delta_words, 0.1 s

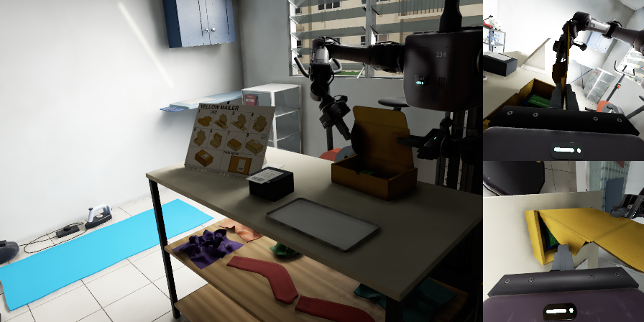R 357 376 1291, 39 77 -52, 46 -64 -61, 0. L 501 364 1160, -63 0 77, 74 -28 61, 7. Base. Camera 1337, -3 32 95, 100 9 0

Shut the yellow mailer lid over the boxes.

R left 5 down 7 near 4 tipaway 0 L left 8 down 7 near 6 tipaway 3 tipright 4 close 4 B500500500
